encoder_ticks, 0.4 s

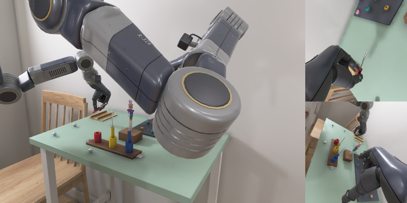R joints 93 62 -72 105 107 -90 -59, 359 -301 243, 6 16 -99, 34 92 17, 72, tips 15 -12 123, 15 106 124, 6 44 74, -10 40 67, -21 39 59. L joints 31 38 -63 91 16 -85 9, 521 142 90, -9 29 -95, -92 35 19, 1, tips 15 -35 124, 16 -56 125, 7 -44 63, -10 -41 57, -22 -41 51. Torso joints 633. Base. Camera -215 -558 391, 84 47 -26, 49 -87 2
3109,2750,1228,3239,3269,1021,1376,72,15,-12,123,15,106,124,6,44,74,-10,40,67,-21,39,59,2399,2477,1334,3081,2234,1086,2150,1,15,-35,124,16,-56,125,7,-44,63,-10,-41,57,-22,-41,51,633,0,0,2048

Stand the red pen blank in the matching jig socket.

3109,2750,1228,3240,3269,1021,1376,72,15,-12,123,15,106,124,6,43,75,-10,40,67,-21,39,60,2429,2450,1431,3103,2543,1043,2006,0,16,-46,121,18,-46,121,7,-45,63,-10,-43,56,-22,-42,50,633,0,0,2048
